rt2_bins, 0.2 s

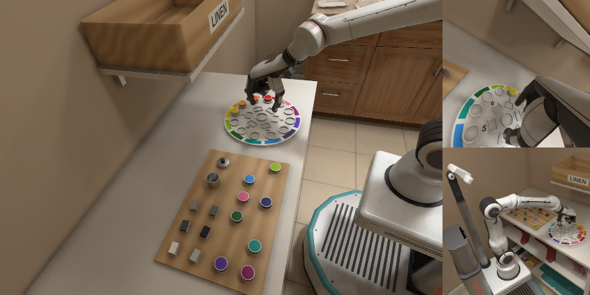R 584 -2 887, 1 0 -100, 100 -5 1, 42, tips 21 23 176, 21 110 178, 9 62 105, -14 57 94, -30 55 84. Camera 282 663 1438, 43 -54 -72, -85 -52 -11

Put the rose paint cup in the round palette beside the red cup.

0 118 164 129 128 129 137 177 128 128 128 128 128 128 128 128 128 128 128 128 128 128 128
